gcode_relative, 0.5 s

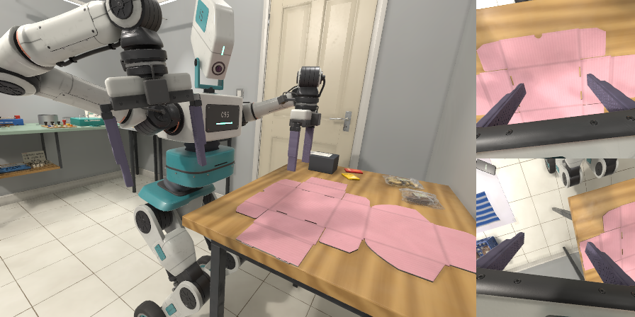R 317 -405 966, 5 16 -99, 41 90 17, 128. L 440 14 918, 0 0 -100, 0 100 0, 128. Base. Camera 648 -676 1090, -52 82 -24, 83 55 5

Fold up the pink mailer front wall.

T1 G91 G1 X-6.5 Y8.3 Z-12.4 A7.7 B2.8 C-11.7 S128.0
